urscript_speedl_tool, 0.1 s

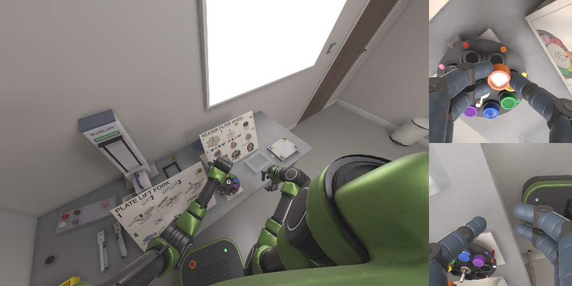R 289 763 345, -11 99 5, 36 9 -93, 30, tips 0 -24 146, 12 23 146, -12 23 146. L 49 786 410, 0 100 0, 16 0 99, 16, tips 0 17 145, 12 -16 146, -12 -16 147. Base. Camera 1678, 0 77 64, 100 0 0

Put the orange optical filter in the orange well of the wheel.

speedl(in_tool([0.000, 0.000, 0.000, 0.00, 0.00, 0.00]), a=5) # right
rq_move(194) # right
set_thumb([0.000, 0.000, 0.000]) # right
set_index([0.000, 0.000, 0.000]) # right
set_middle([0.000, 0.000, 0.000]) # right
speedl(in_tool([0.000, 0.000, 0.000, 0.00, 0.00, 0.00]), a=5) # left
rq_move(252) # left
set_thumb([0.000, 0.000, 0.000]) # left
set_index([0.000, 0.000, 0.000]) # left
set_middle([0.000, 0.000, 0.000]) # left
set_base([0.000, 0.000, 0.00])
